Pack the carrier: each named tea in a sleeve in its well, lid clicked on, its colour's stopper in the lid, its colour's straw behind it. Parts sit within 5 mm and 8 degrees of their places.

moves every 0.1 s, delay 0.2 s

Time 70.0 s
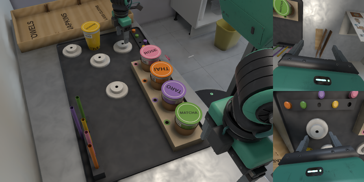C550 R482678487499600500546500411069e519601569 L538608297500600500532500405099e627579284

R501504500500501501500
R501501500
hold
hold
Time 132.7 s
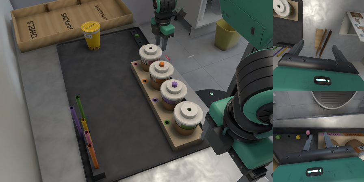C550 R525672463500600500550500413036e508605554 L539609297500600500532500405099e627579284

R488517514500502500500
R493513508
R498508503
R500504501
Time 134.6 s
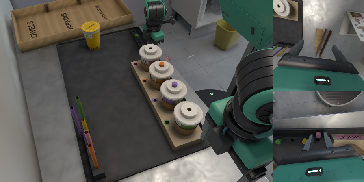C550 R519686470499600500548500412036e513608560 L538609297500600500532500405099e627579284

R501502501
hold
hold
R500499500500500500478
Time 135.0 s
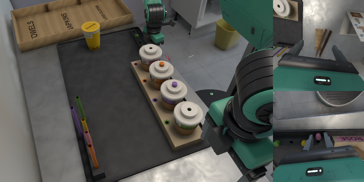C550 R519687470499600500548500412036e513608559 L539609297500600500532500405099e627579284

hold
hold
hold
hold
R501500501500500500494
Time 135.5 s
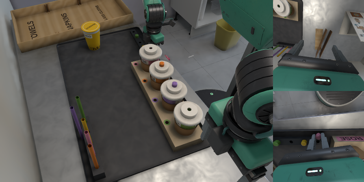C550 R519687470499600500548501412018e513608559 L539609297500600500532500405099e627579284

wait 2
R501492501
R500482501
R500467499
R500455495
R499450489
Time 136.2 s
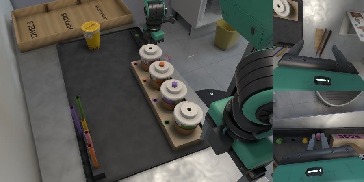C550 R519680470499600500548500412018e513605560 L538609297500600500532500405099e627579284

R498450484
R497452478
R496455472e480480471
R496460466e478481463
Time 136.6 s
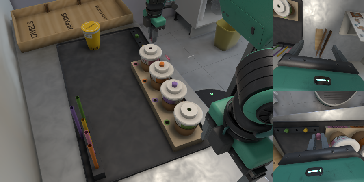C550 R518659463499600500548500412018e508598555 L539608297500600500532500405099e627579284

R495466461e478485459
R495478460e481492457
R496489463499501500500e486496460
R497502475 Le498499500
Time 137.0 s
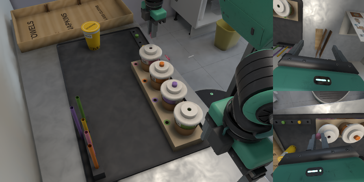C550 R515644447499600500548501412018e499591538 L539609296500600500532500405099e627579284

R499511487
R500511496
R500505499
R501503501
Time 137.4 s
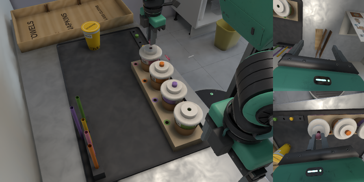C550 R514647439499600500547500412018e496593530 L538609296500600500532500405099e627579284

hold
hold
R500504502
R500508502e500500500
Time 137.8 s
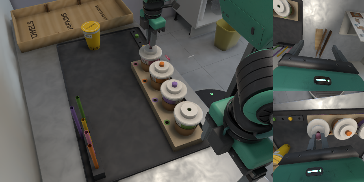C550 R514648439499600499547500412018e496594530 L539609296500600500532500405099e627579284

R501510502e500501500
R501509502e501505498
R501508501
R500507501
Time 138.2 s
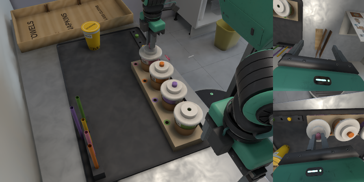C550 R514651439499600500547500412018e496595530 L539608296500600500532500405099e627579284

hold
hold
R500499501
hold
hold
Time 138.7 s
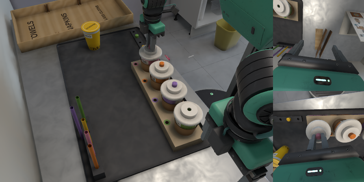C550 R514653439499600500547500412018e496596530 L539609296500600500532500405099e627579284

hold
R501500501500500500518
hold
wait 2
R501498501
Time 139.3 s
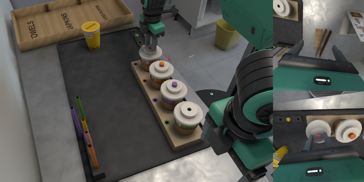C550 R514653439500600500547500412036e496596530 L539609296500600500532500405099e627579284

R500492503
R500485505500501501500
R497482517500503501500
R494483531500505500500
R490490544500505500500
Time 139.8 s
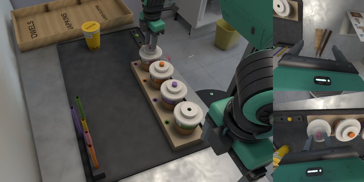C550 R514649441499600500546500411036e497593533 L539609296500600500532500405099e627578284

R489499551500505500500
R489508553501504500500
R489512552501504500500
R489516550500503500500e534500547
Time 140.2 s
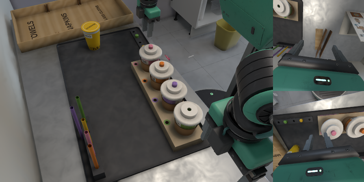C550 R510647459499600500539500408036e507592555 L539608297500600500532500405099e627579284

R490519549500503500500
R490522548500503500500
R491526547501504500500
R491530543501504500500
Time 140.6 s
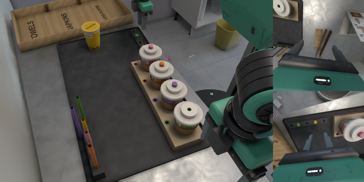C550 R505654481499600500535500406036e523593574 L539608297500600500532500405099e627578284

R492533540500504500500
R493535532500503500500
R496534524500503501500
R498528514500503501500
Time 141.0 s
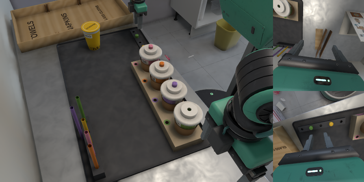C550 R502668499499600500530500404036e536594584 L538608297500600500532500405099e627578284

R499521507
R500514502500501500500
R501508501
hold
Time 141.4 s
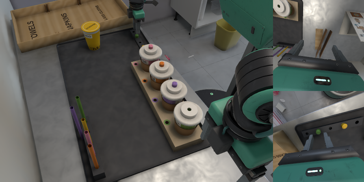C550 R501679504499600500527500404036e537596585 L538608297500600500532500405099e627578284

R501500500
hold
hold
R501504500
R501509500
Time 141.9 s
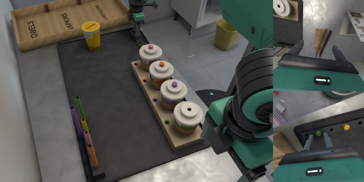C550 R501681504499600500526500403036e537596584 L538608297500600500532500405099e627578284

R501511500
R501510500
R501508500
R501505501
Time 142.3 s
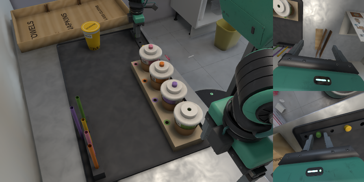C550 R501685504499600500526500403036e536597584 L538608297500600500532500405099e627578284

hold
hold
R500499500500500500478
hold
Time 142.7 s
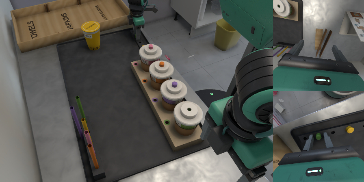C550 R501687504499600500526500403036e536598583 L538608297500600500532500405099e627578284

hold
hold
hold
R501499500500500500494
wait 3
R501492501
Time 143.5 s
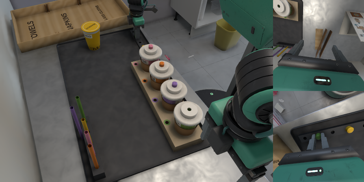C550 R501686504499600500526500403018e535598583 L538608297500600500532500405099e627578284

R502483499500499500500
R509475489500497500500e497494499
R518471477500495500500e490495494
R524471468500494500500e483497489
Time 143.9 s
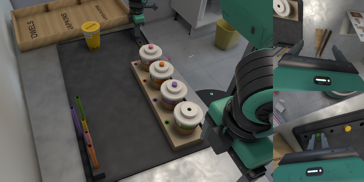C550 R502680502499600500528500404018e536596584 L538608297500600500532500405099e627578284

R527474463500495500500
R529477460500496499500
R528479459499496499500
R527480457499497500500
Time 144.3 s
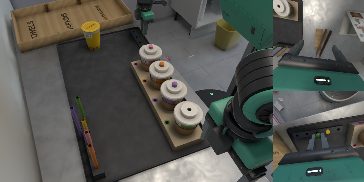C550 R513669487499600500535501406018e526596576 L539608297500600500532500405099e627579284

R526482456500497500500
R525483455500497500500
R524483455500497500500e464502446
R523483454499497500500e467499442
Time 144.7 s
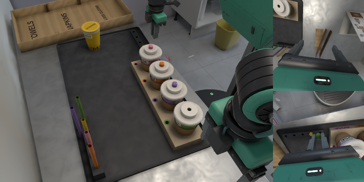C550 R523661467499600500539501408018e511599559 L538608297500600500532500405099e627579284

R521484453499497500500
R520486452500497499500
R519486451500497499500
R517486451499497500500
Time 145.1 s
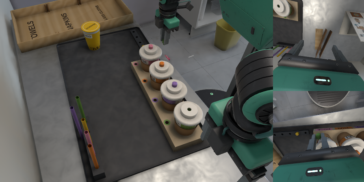C550 R532655447499600500543500410018e497599532 L539609297500600500532500405099e627579284

R516487451499497500500
R514488451499497500500
R513488450499497500500
R511489449499497500500
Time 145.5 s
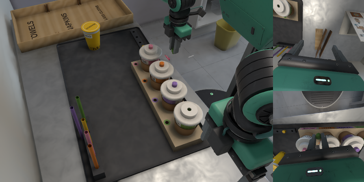C550 R538649425500600500547500412018e492598505 L539609296500600500532500405099e627579284

R509489449500497500500
R507490449499497500500
R506491449499497500500
R505493449499496500500
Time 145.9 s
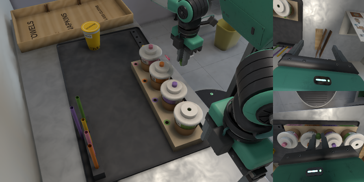C550 R541645402500600500551500414018e494596481 L539609296500600500532500405099e627579284

R504494448499496501500
R501495447499496501500
R500497448499496500500
R499502454499496500500
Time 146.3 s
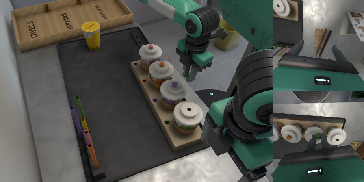C550 R542643379500600500556500417018e500593461 L539609296500600500532500405099e627579284

R498506461499495500500
R497509473499495500500
R498510485499496501500
R499509495
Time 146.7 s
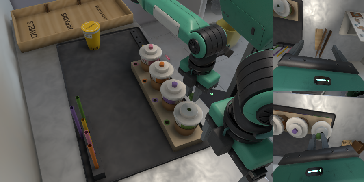C550 R541645362500600500562500421018e507594448 L539609296500600500532500405099e627579284

R499506499499499500500
R500503501
hold
hold
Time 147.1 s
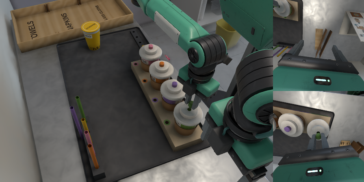C550 R541648360500600499563499423018e508595447 L539609297500600500532500405099e627579284

hold
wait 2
R500499503
hold
hold
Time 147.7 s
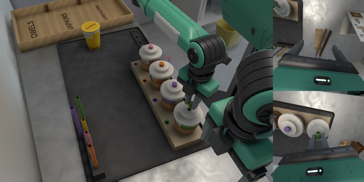C550 R541648360500600499563499423018e508595447 L539609296500600500532500405099e627579284

hold
R500502500
R500506499501500501500
R500510500
R501510501
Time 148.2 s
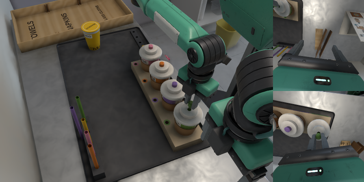C550 R541649360500600499563500423018e508596447 L539609296500600500532500405099e627579284

R501508502
R501506501
R500503501
hold
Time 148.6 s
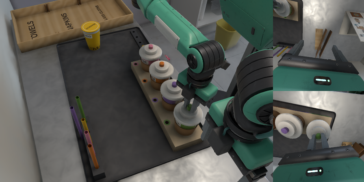C550 R541653360499600500563501423018e508597447 L539609297500600500532500405099e627579284

hold
R501500501500500500518
hold
hold
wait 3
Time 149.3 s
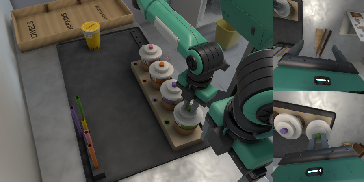C550 R541653360499600500563501423018e509597446 L539609297500600500532500405099e627579284

hold
hold
R500494502 L497499503500500500497
R499486504500502500500 L490500506499501500500
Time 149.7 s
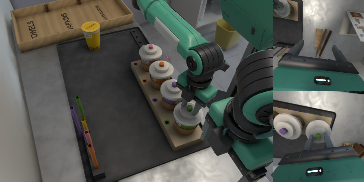C550 R541653360499600500563501423036e509598446 L539609296500600500532500405099e627579284

R496478513500503500504 L477502510499502500500
R491474528499504500500 L463504515500502500497
R485476540499505500516 L453506519500502500500
R482482548500505500500 L449507521499502501497
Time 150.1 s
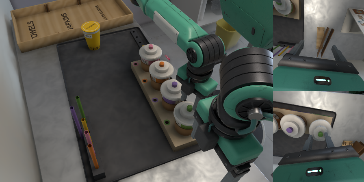C550 R539646365499600500560500420040e505594452 L529610300500600500531500405093e617578285

R482487551501505499517 L450509521499502501500e453497513
R482490552501504500500 L451510519500502500497e453498516
R482493552500504500516 L451511519e452501519
R482495553500503500500 L451513519499501501497e451502522
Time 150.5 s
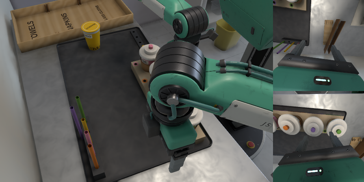C550 R532640383499600500555500417073e498591466 L510613308500600500528500404087e602577289

R482496553501503500512 L451515520499501501500e452503525
R482497553501503500500 L452517519499502501497e455506527
R482498552500503500508 L454521518e456508529
R482499553500503500500 L456525517500501501497
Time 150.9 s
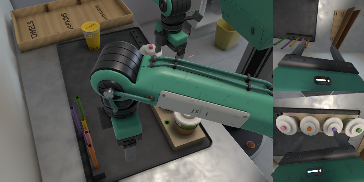C550 R524638408499600500551500414101e492590495 L486621317500600500526500403081e577578301

R482500553501503500500 L461528515500502501500
R481501552501503499500 L469530512499502501497
R481500552500503500500 L480529508
R482501552500503500500 L490524504499501501497
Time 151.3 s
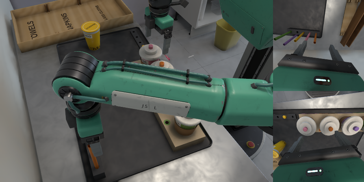C550 R516638431499600500547500412109e494591520 L469633323500600500523500403075e562583314

R483501551 L497516501
R483502551501502500500 L500509500500500500497
R482502551501503500500 L501504500500500500500
R481502551501504500500 L501501501500500500497
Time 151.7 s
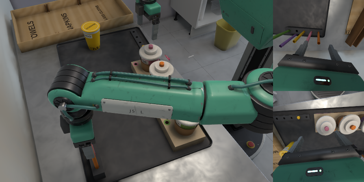C550 R508639453499600499544500410109e502592546 L466641324500600499523499403069e559587317

R482503551500503500500
R482503551500503500500 L502499500500500501497
R482503552501504500500
R482503551501504501500 L502499499500500500497
